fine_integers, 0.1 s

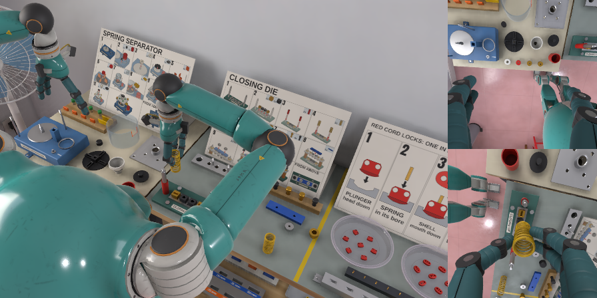R 389 25 996, 0 -1 -100, 97 25 0, 21, tips 0 -19 146, 12 18 147, -12 19 147. L 309 321 1128, 0 0 -100, 0 -100 0, 126, tips 0 75 145, 12 -74 147, -12 -74 147. Base. Camera -233 -458 1794, 63 33 -70, 49 -87 3
38885,2512,99626,19187,24850,-75,2082,0,-1948,14552,1152,1807,14657,-1151,1881,14699,30926,32071,112791,31409,8,58,12610,0,7513,14545,1152,-7403,14656,-1151,-7403,14656,0,0,0

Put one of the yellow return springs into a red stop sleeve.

38527,6086,99526,19194,24861,39,547,0,-548,14052,1151,807,14357,-1152,681,14299,30913,32046,112793,31396,8,62,12610,0,7513,14545,1151,-7403,14656,-1152,-7404,14656,-13,-21,1
